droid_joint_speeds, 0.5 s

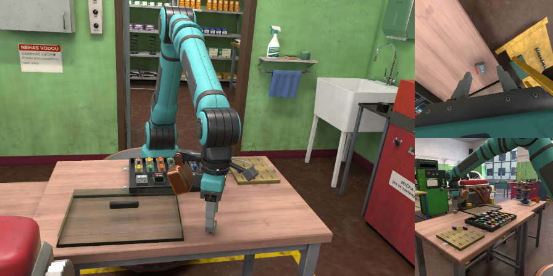R joints 23 27 87 0 66 115, 829 -323 56, 1 0 -100, 67 -74 0, 56. Camera 1367 -803 532, -72 60 -36, 62 78 7

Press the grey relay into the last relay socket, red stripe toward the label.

[-0.01, 0.01, 0.09, 0.00, -0.09, 0.01, 0.64]
